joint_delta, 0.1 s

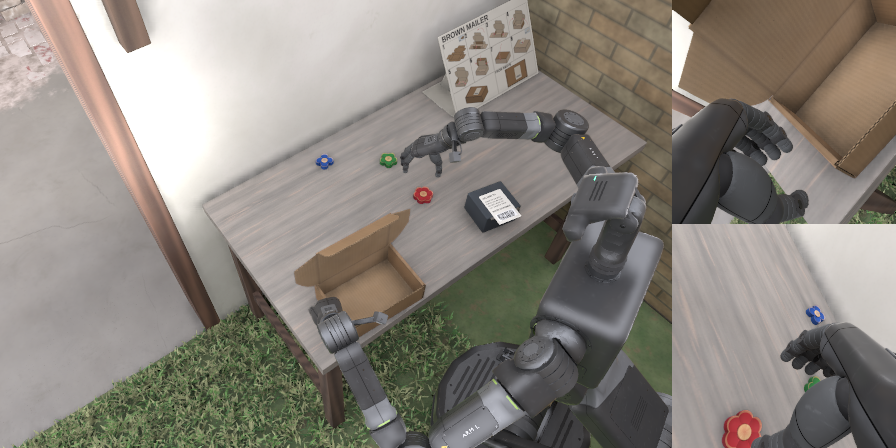R joints 85 52 -66 102 69 -73 29, 560 -220 942, -1 0 -100, 94 33 0, 80, tips 15 -1 124, 21 94 126, 4 94 126, -13 95 122, -27 95 107. L joints 48 58 -21 103 79 -82 -13, 500 320 911, 0 0 -100, -76 65 0, 40, tips 15 -19 124, 21 -74 125, 4 -74 126, -12 -75 121, -28 -77 109. Torso joints 217. Base. Camera 136 771 2153, 35 -46 -81, -82 -57 -3

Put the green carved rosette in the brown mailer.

R488466490393453529505499t500500500i500500500m500500500r500500500l500501500 L500500500500501500500501t500500500i500500500m500500500r500501500l500499500 B500500500
